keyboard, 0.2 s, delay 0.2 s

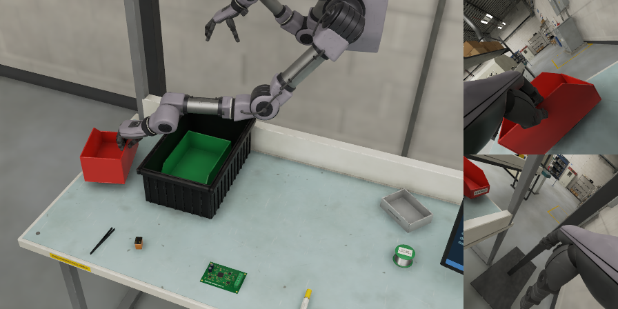R -36 1087 2028, 0 100 0, -99 0 16, 96, tips 15 -12 123, 26 105 124, 5 106 125, -16 106 122, -40 102 103. L -358 1236 1548, -31 95 10, 90 32 -30, 0, tips 15 -41 124, 21 -54 126, 5 -52 125, -11 -49 122, -29 -50 108. Base. Camera 1370, 0 64 77, 100 0 0

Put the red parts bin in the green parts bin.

L> d1 r44
